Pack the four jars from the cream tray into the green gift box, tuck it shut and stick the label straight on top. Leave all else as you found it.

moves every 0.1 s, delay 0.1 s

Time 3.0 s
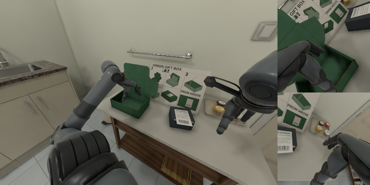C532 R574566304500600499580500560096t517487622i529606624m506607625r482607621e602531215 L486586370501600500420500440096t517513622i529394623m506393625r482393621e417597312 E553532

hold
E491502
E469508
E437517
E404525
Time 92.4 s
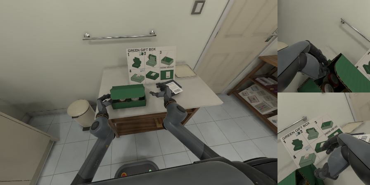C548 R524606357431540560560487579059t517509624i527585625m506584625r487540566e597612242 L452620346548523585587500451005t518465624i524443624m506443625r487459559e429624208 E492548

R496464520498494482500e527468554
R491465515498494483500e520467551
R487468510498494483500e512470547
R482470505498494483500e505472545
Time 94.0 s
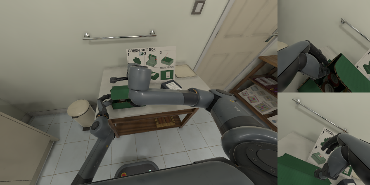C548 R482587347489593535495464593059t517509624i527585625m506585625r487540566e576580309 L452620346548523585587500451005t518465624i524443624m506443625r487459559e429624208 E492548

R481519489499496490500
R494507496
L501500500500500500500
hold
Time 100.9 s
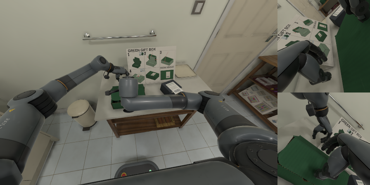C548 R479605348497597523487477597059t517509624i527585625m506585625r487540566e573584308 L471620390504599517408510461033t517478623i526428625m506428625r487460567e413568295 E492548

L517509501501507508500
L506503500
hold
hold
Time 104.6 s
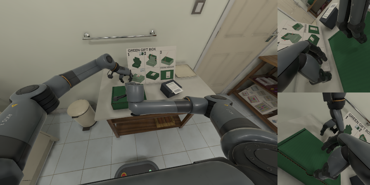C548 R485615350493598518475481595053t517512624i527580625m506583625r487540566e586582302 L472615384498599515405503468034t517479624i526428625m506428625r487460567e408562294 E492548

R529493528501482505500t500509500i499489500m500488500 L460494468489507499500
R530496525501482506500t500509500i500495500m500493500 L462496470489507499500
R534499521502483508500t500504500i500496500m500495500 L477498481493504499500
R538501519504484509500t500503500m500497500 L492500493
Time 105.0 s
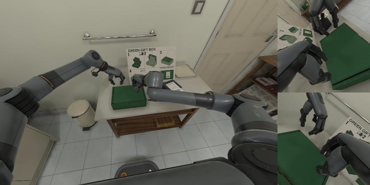C548 R497612361480597515452477585030t517523624i526569625m506570625r487540566e603573293 L457612371500600502403500477034t517479624i526428625m506428625r487460567e398561288 E492548

R543505515506486510500m500499500
R545508510507488512500t500508498i500495499m500496499r500500499
R548511503508491513500t500502500i500499500m500499500r500500501
R550512498510493514500t500507498i500497499m500496499r500500499
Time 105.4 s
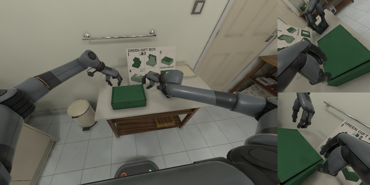C548 R514614367462591518442461571021t517528623i525565624m506566624r487540566e614564280 L456612370500600501403500478034t517479624i526428625m506428625r487460567e398561288 E492548

R549513493511496513500t500498500i500502500m500501500r500500501 L500500499
R549513490512500513500
R547512487513503512500t500496501m500502501
R546510485514506510500
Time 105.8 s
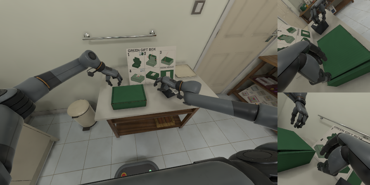C548 R535619364444577531449439560023t517527623i525566624m506567624r487540567e620568264 L456612370500600500403500478034t517479624i526428625m506428625r487460567e398561288 E492548

R544507485514508509500
R542504485513510508500
R539501486513511506500
R537498487513512505500
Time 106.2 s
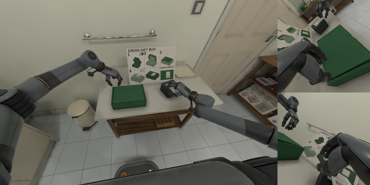C548 R554620359441561553465421551025t517526623i525567624m506567625r487540567e622575246 L456612370500600500403500478034t517479624i526428625m506428625r487460567e398561288 E492548

R535495488513513504500
R533494489513514503500
R532492490513514502500
R530491491512513502500
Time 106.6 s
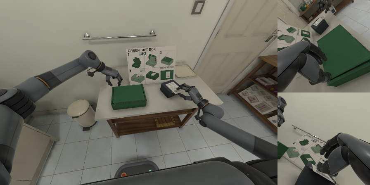C548 R569616355450545574478411539025t517526623i525567624m506567625r487540567e619583231 L456612370500600500403500478034t517479624i526428625m506428625r487460567e398561288 E492548

R519494494507509501500
hold
hold
hold
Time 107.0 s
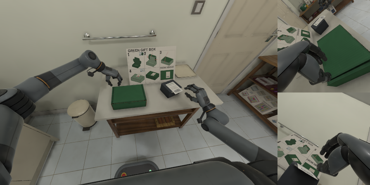C548 R576614353458538582483407533025t517526623i525567624m506567625r487540567e617585227 L456612370500600501403500478034t517479624i526428625m506428625r487460567e398561288 E492548

R500500500
hold
L500499499
hold
hold
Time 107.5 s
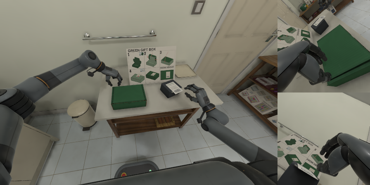C548 R576614353458538582483407534025t517526623i525567624m506567625r487540567e617585226 L456612369500600501403500478034t517479624i526428625m506428625r487460567e398561288 E492548

R497512504e499505508
R493524508e497512515
R492527511
R492525511
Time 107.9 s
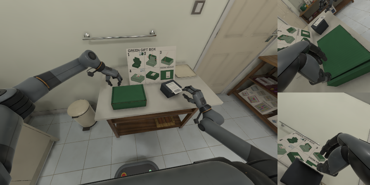C548 R574622356458537582483407533025t517526623i525567624m506567625r487540567e615590231 L456612369500600501403500478034t517479624i526428625m506428625r487460567e398561287 E492548

R493515511
R493505511
R493501512
R494500512
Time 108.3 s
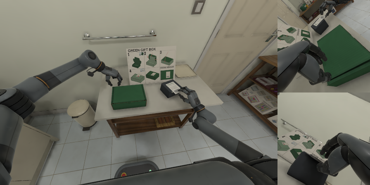C548 R571626361458537582483407533025t517526623i525567624m506567625r487540567e613594237 L456612369500600501403500478034t517479624i526428625m506428625r487460567e398561288 E492548

R497500508
R499500502
hold
Rt500503500i500499500m500497499
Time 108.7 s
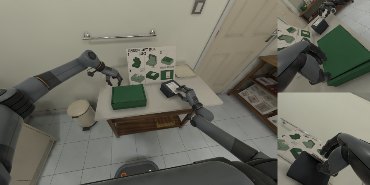C548 R570626363458538582483407534025t517526623i525567624m506567625r487540567e612595238 L456612369500600501403500478034t517479624i526428625m506428625r487460567e398561288 E492548

Rt500505500i500497500m500494499
Ri500496500m500495500
Rt500504500i500496500m500496500
Rt500504500i500496500m500496500
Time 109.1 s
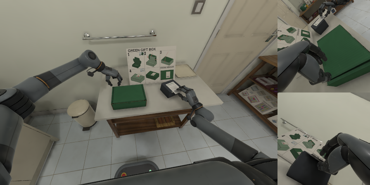C548 R570626363458538582483407534015t517531623i525563624m506562624r487540567e612595238 L456612369500600501403500478034t517479624i526428625m506428625r487460567e398561287 E492548

Ri500496500m500495500
Rt500504500i500496500m500496500
Rt500504500i500496500m500495500
Rt500504500i500496500m500495500
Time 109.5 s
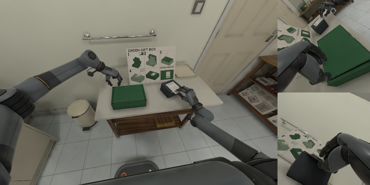C548 R570626363458538582483407534005t517536623i525558624m506556624r487540567e612595238 L456612369500600501403500478034t517479624i526428625m506428625r487460567e398561288 E492548

Rt500504500i500496500m500495500
Rt500504500i500496500
Rt500499500i500496500m500501500
Rt500503499i500500499m500498499r500500499
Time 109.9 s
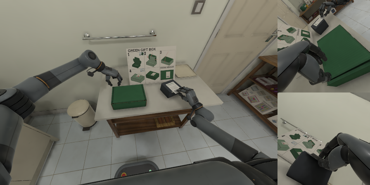C548 R570626363458538582483407533000t517537624i524554625m506553625r487540567e612595238 L456612369500600501403500478034t517479624i526428625m506428625r487460567e398561288 E492548

Rt500507498i500499499m500496498r500500497
R500499500
R501494499m500496498r500500497
R502489497r500500497
